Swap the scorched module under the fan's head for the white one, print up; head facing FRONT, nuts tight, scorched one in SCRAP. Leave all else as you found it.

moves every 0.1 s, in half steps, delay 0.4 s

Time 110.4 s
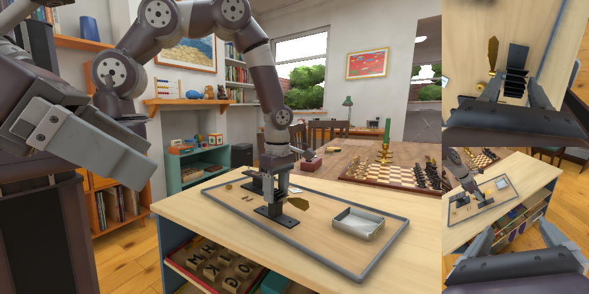C510 R479512306573562530535503407094e408414299 L537562393500600500421500439054e506443390

hold
hold
L496498501
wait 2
L498496501
hold
L498492501
L498480499
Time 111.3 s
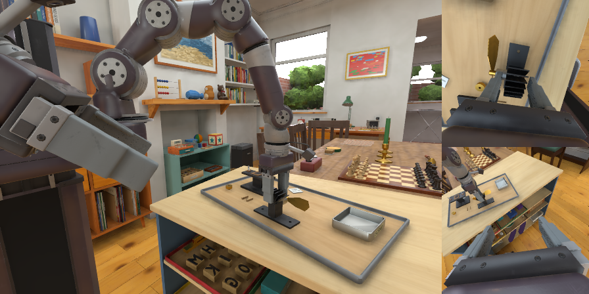C510 R479512306573562530535503407094e408414300 L537563394500600500421500439054e506443390

L498466499
L498452501
L498452509498500499500
L495466520497500497500
L492478538494500495493
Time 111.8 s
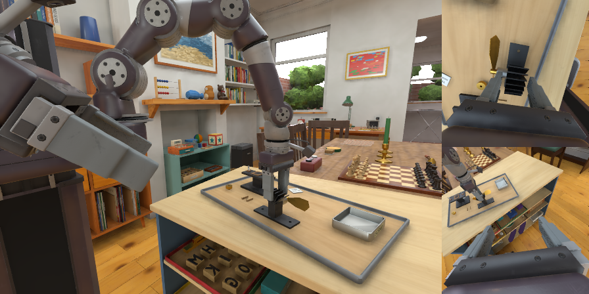C510 R479512306573562530535503407094e408414300 L537560394500600500421500439054e505442390

L493482560490500493500
L492484579486500489500
L490484593484500488500
L487488600484500488500
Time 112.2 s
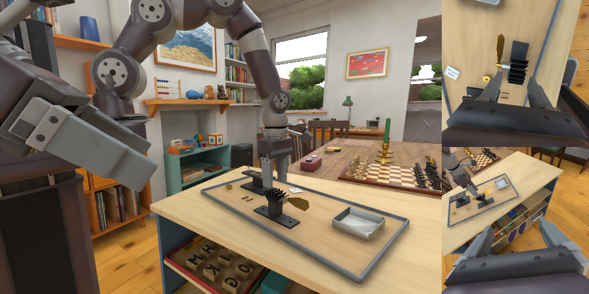C510 R479512306573562530535503407094e408414300 L537552397502600499421501439053e501435391

L488494601484500488500
L490502601484500488500
L492508600484500488500
L490514595486500487500
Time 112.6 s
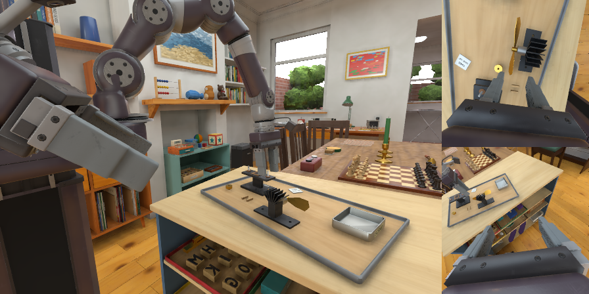C510 R479512306573562530535503407094e408414299 L535549415509599488421500439047e496433404

L489516584488500487500
L493512569491500490500
L494506545494500493500
L496502522497500497500
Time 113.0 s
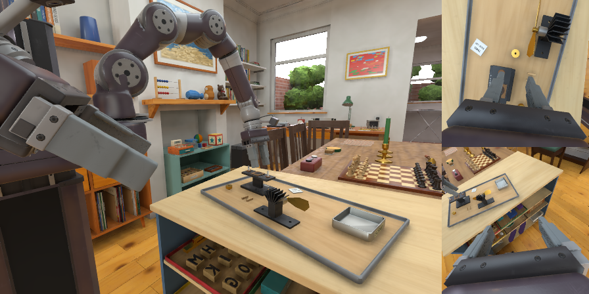C510 R479512306573562530535503407094e408414299 L533550436518595475421499439047e490439422

L498500507
hold
hold
hold
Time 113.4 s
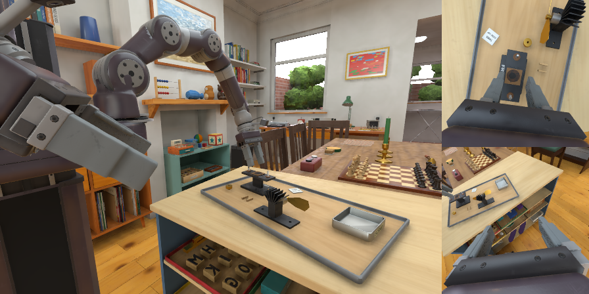C510 R479511306573562530535503407094e408414299 L532552449524592469421500439047e487447433

hold
hold
hold
L499498498
L501498498
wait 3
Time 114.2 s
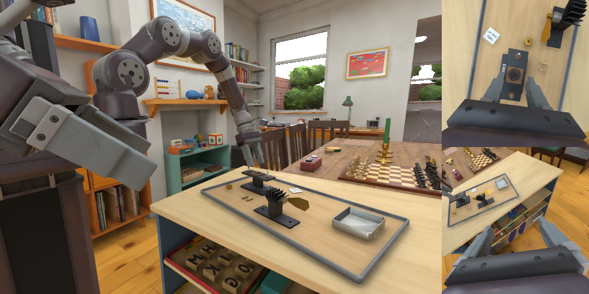C510 R479512306573562530535503407094e408414299 L532552450524592469421500439047e487448434

L498510499
L499522498
L500530500
L500530500
L499524498
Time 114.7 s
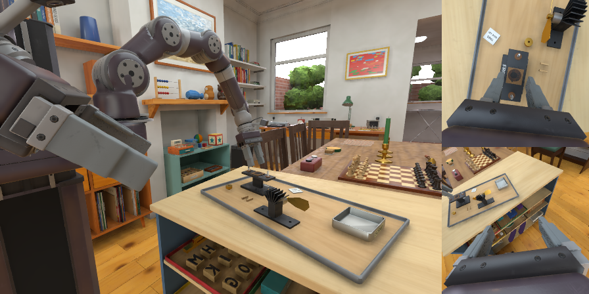C510 R479512306573562530535503407094e408414299 L532553450524592469421500439047e487448434

L499514498
hold
L498504499
hold
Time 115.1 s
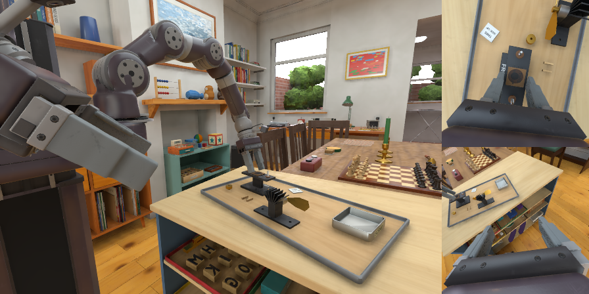C510 R479512306573562530535503407094e408414299 L533559450524592469421500439047e488453435

hold
L498500499
L498496499501500502495
hold
L499496498500500500495
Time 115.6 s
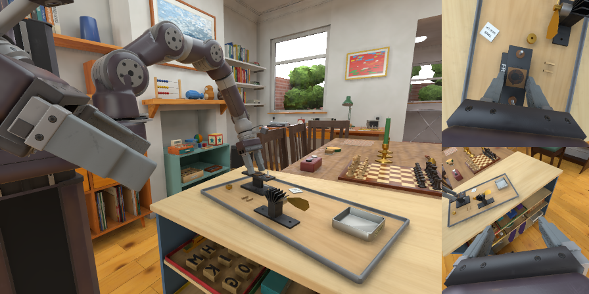C510 R478512306573562530535503407094e408414299 L533560450524592469421501439047e488454435

hold
L498496499500500500495
hold
hold
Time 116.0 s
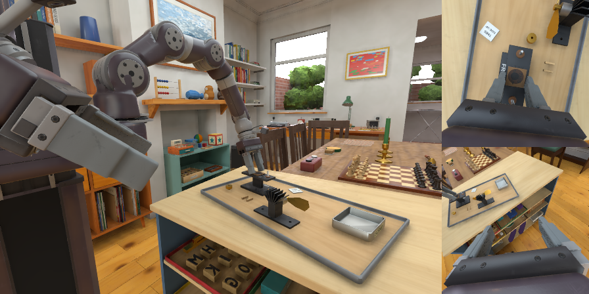C510 R479512306573562530535503407094e408414299 L533560450524592469421500439039e488454435

hold
L499486498
L499472498
L502460493
L507458488
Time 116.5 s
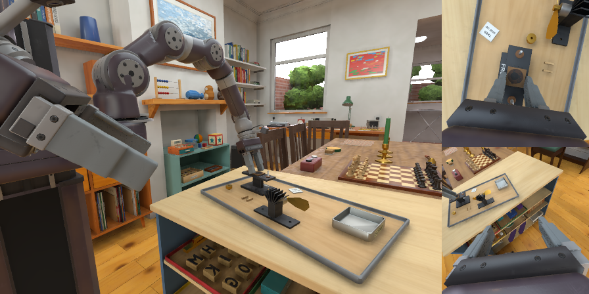C510 R479512306573562530535503407094e408414299 L533560450524592469421500439039e488454435

L517464472
L529474458
L542484444
L551492431
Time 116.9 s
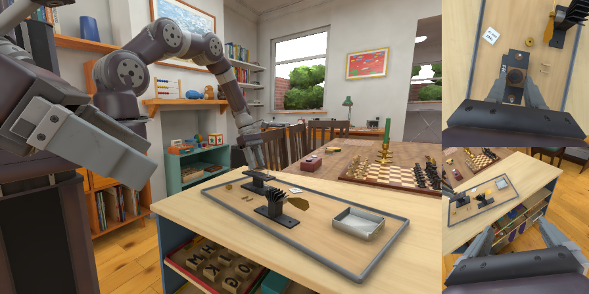C510 R479512306573562530535503407094e408414299 L533554449524592469421500439039e488450434

L556502421499498498500
L560512414
L564518411
L565520410
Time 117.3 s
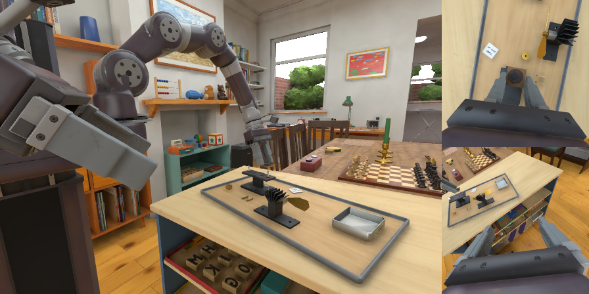C510 R479512306573562530535503407094e408414299 L541549439523592469421500439039e491445428

L564522413
L565522410
L566522412
L564522411
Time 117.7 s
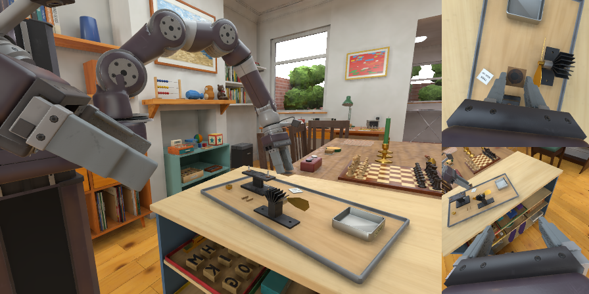C510 R479512306573562530535503407094e408414299 L554552421524592469421500439039e499447418

L564522413
L566522412499498498500
L561520418
L553518426
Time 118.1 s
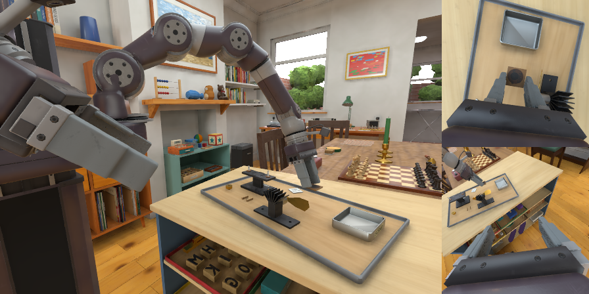C510 R479512306573562530535503407094e408414300 L569558402524592469421500439039e508454406

L539512447
L523508466
L510502485
L503498497
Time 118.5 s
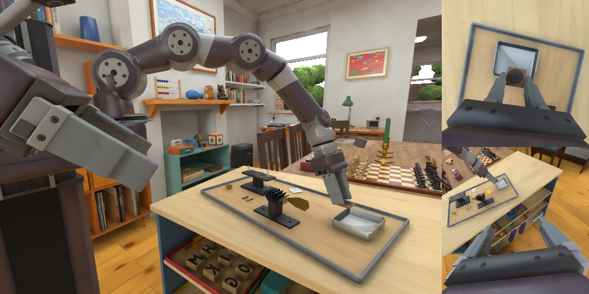C510 R479512306573562530535503407094e408414300 L582563384524592469422499438039e515464395

hold
hold
hold
hold
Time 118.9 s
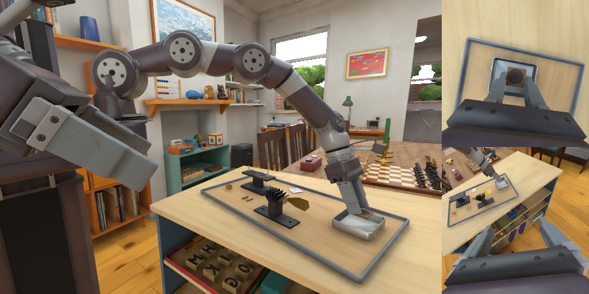C510 R479512306573562530535503407094e408413300 L587564377524592469422500438039e517471390

hold
L496496501
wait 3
L496508501
L497520503500502500500
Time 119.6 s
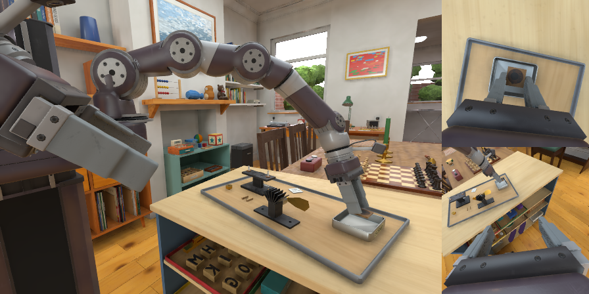C510 R479512306573562530535503407094e408414300 L587564378524592469422500438039e517471390

L499534504
L499540502
L498532501
L498518501502500499510
L496508501502500499507
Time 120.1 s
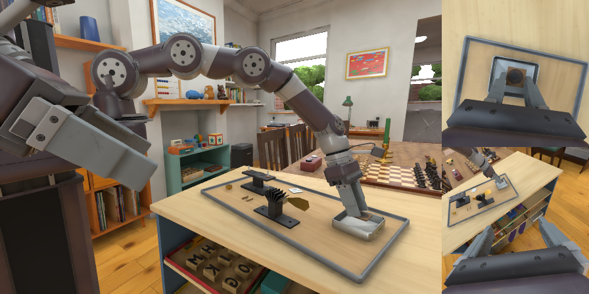C510 R479512306573562530535503407094e408414300 L587568378524592469421500439039e517473390

L496500499
hold
hold
hold
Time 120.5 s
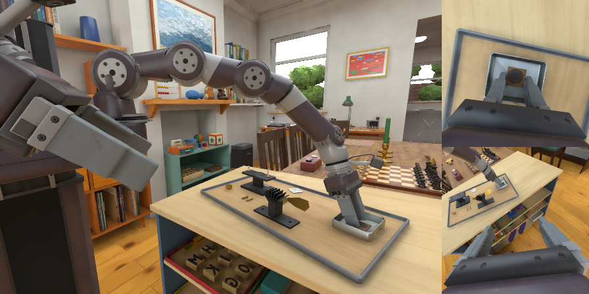C510 R479512306573562530535503407094e408413300 L587574378524592469421500439049e517480390

L498484501
L498468501
L498454501
L495452506500498500500
L491464519501490502500
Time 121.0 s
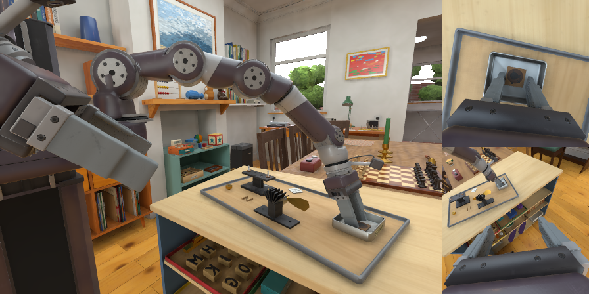C510 R479512306573562530535503407094e408414300 L587574378524592470421500439046e517480390

L485482536501482504506
L480494554502474506500
L477500565504468505500
L475504570504464505500
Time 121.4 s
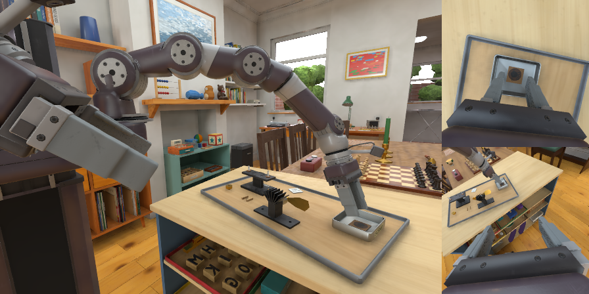C510 R479512306573562530535503407094e408414300 L587565379525592470422500437046e517472390

L473502572504464505500
L473502572504464505500
L473502570503464503500
L476500569502462501500
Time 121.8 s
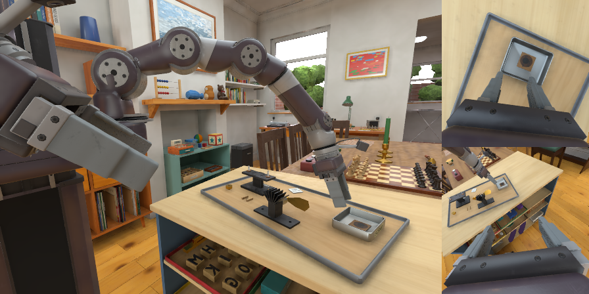C510 R479512306573562530535503407094e408414300 L583565391527594477436499423052e516467395

L475502572502462501500
L475502572502464501500
L475502570502464499500
L475502570502464499500
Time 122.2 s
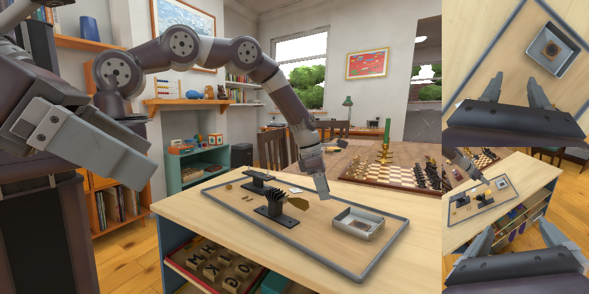C510 R479512306573562530535503407094e408414299 L578566407529595486460498408052e513463401

L475502570504464499500
L475500572503464497500
L476500567501466496500
L480500554501472496500
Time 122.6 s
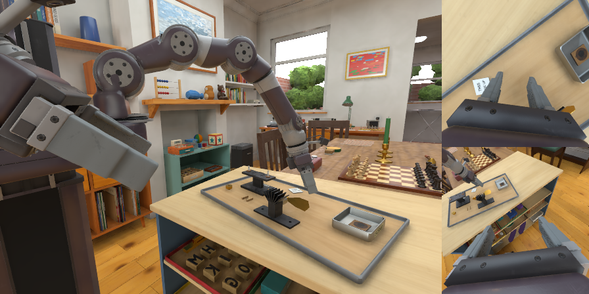C510 R479512306573562530535503407094e408414299 L573567422532595495486499401052e511461408

L483500536501480498500
L490498517
L495498506
hold
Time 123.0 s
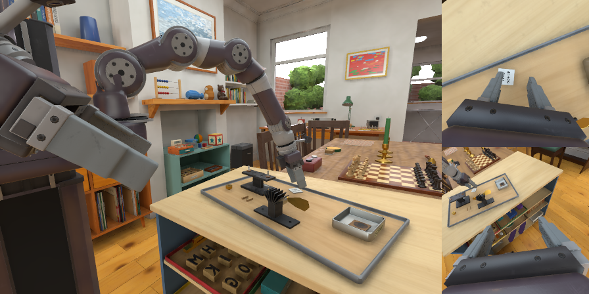C510 R479512306573562530535503407094e408414299 L568568437534594504512500401052e508461414

hold
hold
L495508497
L495520497
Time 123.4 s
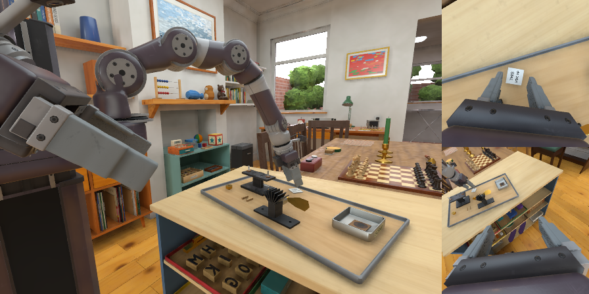C510 R479512306573562530535503407094e408414299 L567568440534594506518500402052e507461416

L495528497500502500500
L496530499
L496524499
L498512499
L498504499
hold
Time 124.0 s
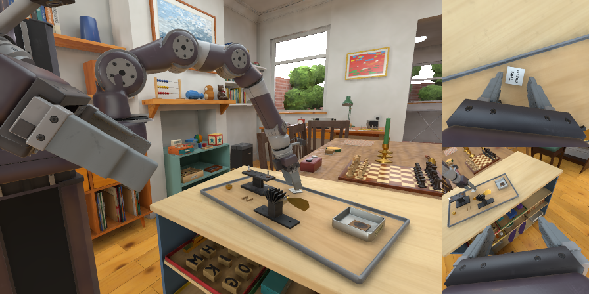C510 R479512306573562530535503407094e408414299 L567572440534594506517500401052e508464417

hold
hold
L498500499
L498496499500500500495
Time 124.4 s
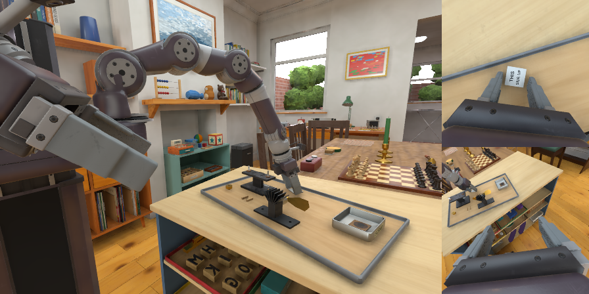C510 R478512306573562530535503407094e408414299 L566576440534594506517500401052e508467417

hold
L498496501500500500495
hold
L498496499500500500495
hold
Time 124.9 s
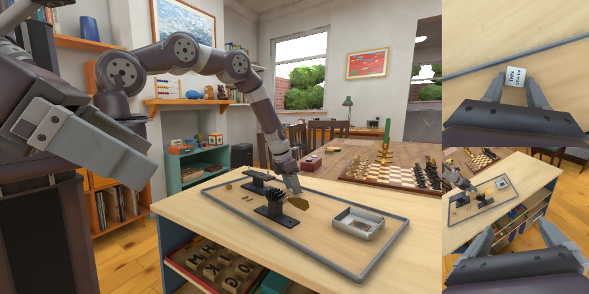C510 R479512306573562530535503407094e408414299 L566575440534594506517500401047e508467417

L498498501499500498495
L498498501
L498498499500500500500
L498498499
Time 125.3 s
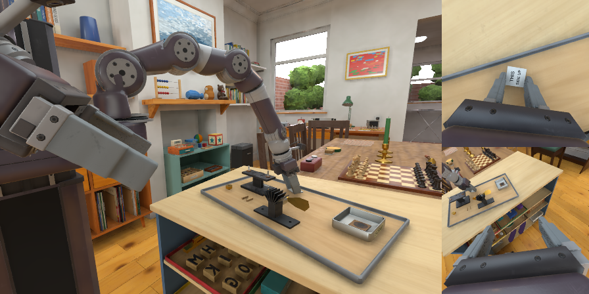C510 R479512306573562530535503407094e408414299 L566575440534594506517500401039e508467417

hold
hold
L498484501
L496472501500502500500
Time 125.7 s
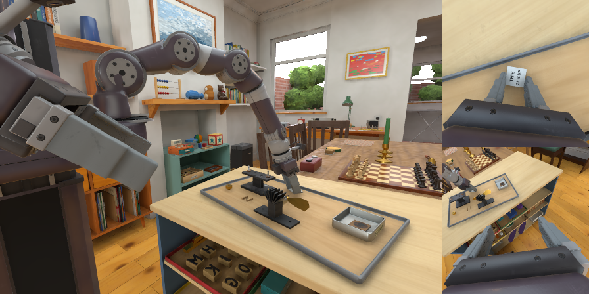C510 R479512306573562530535503407094e408414299 L566575440534594506517500401039e508467417

L492458507500508500500
L483450513501516502500
L471442529499530504500
L458438541500546506500
L447436547500556506500
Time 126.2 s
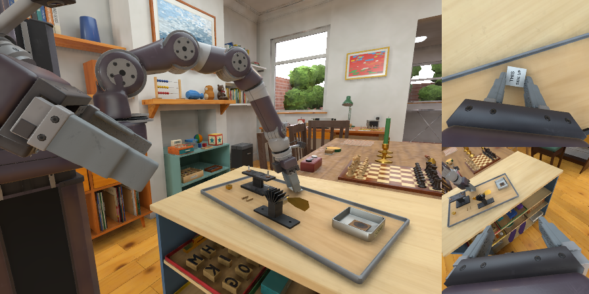C510 R479512306573562530535503407094e408414299 L566573440534594506516500401039e508465417

L438436543499564504500
L429448529499566502500
L425466514496566501500
L418480499496566499500
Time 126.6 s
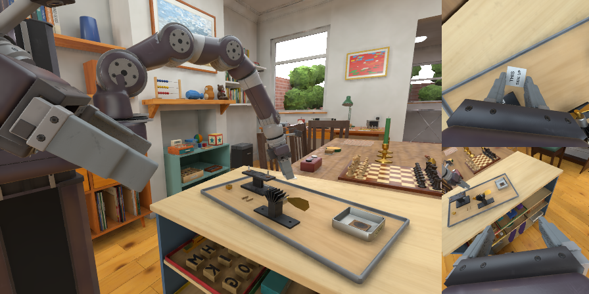C510 R479512306573562530535503407094e408414299 L561561446533595499495501400039e502456421

L420492490495562497500
L434500488496550495500
L453506489497534497500
L475512493498518499500
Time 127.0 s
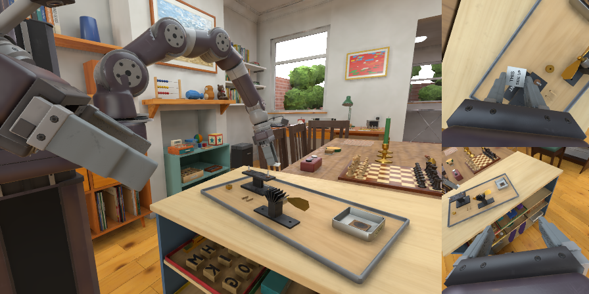C510 R479512306573562530535503407094e408414299 L547551452527595485450500413039e493448429

L489516497
L496512499
hold
hold
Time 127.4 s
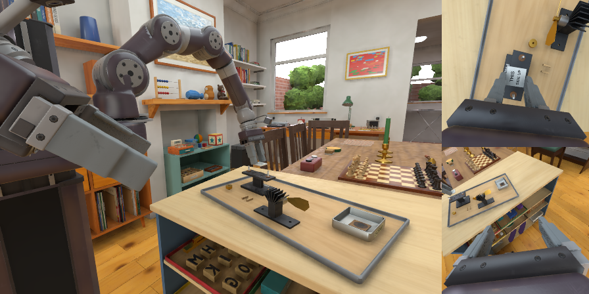C510 R478511306573562530535503407094e408414299 L533551450522594473423500437039e488446432

hold
hold
hold
hold
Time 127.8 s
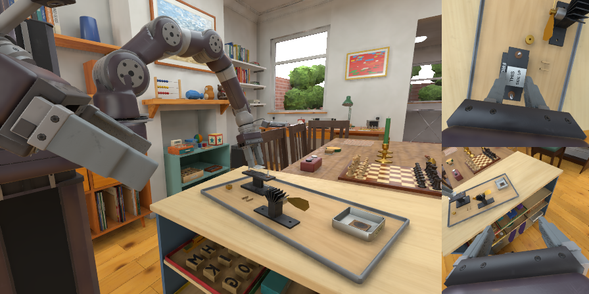C510 R479512306573562530535503407094e408414299 L532553450521594472421500439039e488448433

hold
hold
L499498498
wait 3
L501508498498502492500
L504518499498502486500
L502524499499502488500
L498520499
